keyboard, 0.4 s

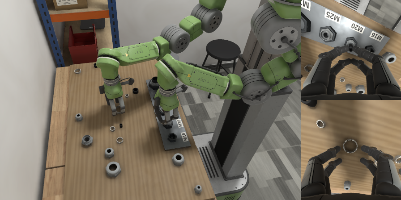R -143 789 713, 0 100 0, 39 0 -92, 49, tips 19 -32 147, 18 33 147, -18 33 147, -18 -33 146. L 66 751 621, 0 100 0, 53 0 -85, 7, tips 18 11 146, 18 -12 146, -18 -5 144, -18 7 144. Base. Camera 832, 1 72 69, 100 -1 0

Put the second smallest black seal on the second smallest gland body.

L> a2 f6 w2 e9 x7
